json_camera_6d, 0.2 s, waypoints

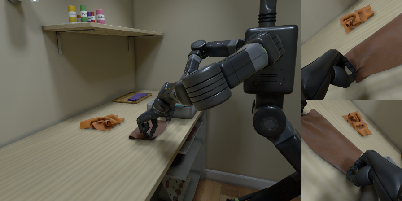R 90 93 1169, 1 98 17, -99 -1 12, 0, tips 15 38 125, 17 49 125, 7 44 64, -10 42 57, -22 41 52. L -9 148 945, 6 95 32, 94 5 -34, 0, tips 16 -40 122, 17 -54 123, 7 -45 64, -10 -42 57, -22 -41 52. Base. Camera 1191, -2 -97 -24
{"right": {"position": [0.090, 0.093, 1.169], "rotation": [-0.117, 0.173, -0.978, -0.993, -0.007, 0.118], "gripper": 0.000, "thumb": [0.015, 0.038, 0.125], "index": [0.017, 0.049, 0.125], "middle": [0.007, 0.044, 0.064], "ring": [-0.010, 0.042, 0.057], "little": [-0.022, 0.041, 0.052]}, "left": {"position": [-0.009, 0.148, 0.945], "rotation": [0.342, -0.316, 0.885, 0.938, 0.055, -0.343], "gripper": 0.000, "thumb": [0.016, -0.040, 0.122], "index": [0.017, -0.054, 0.123], "middle": [0.007, -0.045, 0.064], "ring": [-0.010, -0.042, 0.057], "little": [-0.022, -0.041, 0.052]}, "base": [0.000, 0.000, 0.000]}

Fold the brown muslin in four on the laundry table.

{"right": {"position": [0.095, 0.092, 1.168], "rotation": [-0.118, 0.173, -0.978, -0.993, -0.007, 0.119], "gripper": 0.023, "thumb": [0.015, 0.017, 0.125], "index": [0.015, 0.074, 0.125], "middle": [0.007, 0.044, 0.071], "ring": [-0.010, 0.041, 0.063], "little": [-0.021, 0.039, 0.058]}, "left": {"position": [-0.014, 0.146, 0.946], "rotation": [0.342, -0.316, 0.885, 0.938, 0.055, -0.342], "gripper": 0.025, "thumb": [0.015, -0.018, 0.124], "index": [0.015, -0.076, 0.125], "middle": [0.006, -0.043, 0.072], "ring": [-0.010, -0.041, 0.065], "little": [-0.021, -0.039, 0.057]}, "base": [0.000, 0.000, 0.000]}
